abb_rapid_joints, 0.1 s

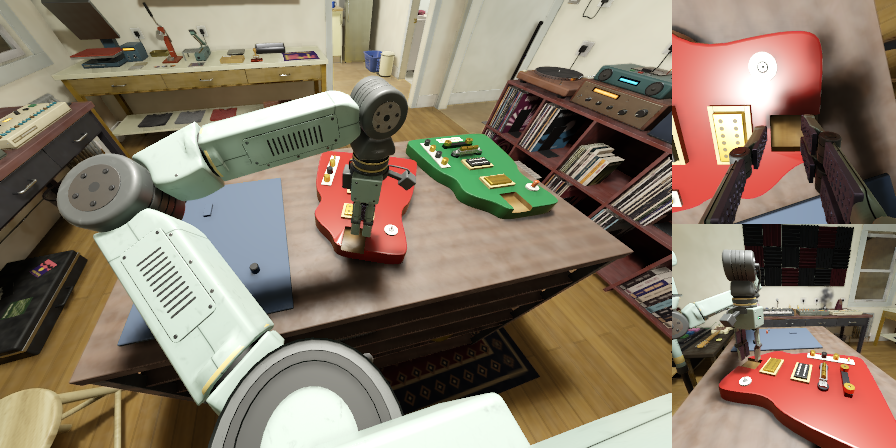R joints -39 106 68 123 65 99 27, 555 -161 89, 0 -1 -100, -90 43 -1, 37. Torso joints 617. Base. Head -14 48. Camera 232 -19 465, 65 -16 -74, -24 -97 0
MoveAbsJ [-39.4,105.6,68.3,122.8,65.1,98.5,27.1], vmax, fine, tool0;
g_MoveTo 37.0;
Set_torso [617.1];
Set_base [0.0,0.0,0.0];
Set_head [-13.9,48.0];

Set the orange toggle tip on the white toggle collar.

MoveAbsJ [-48.8,104.7,66.9,125.1,64.2,99.6,35.3], vmax, fine, tool0;
g_MoveTo 21.2;
Set_head [-13.8,48.0];
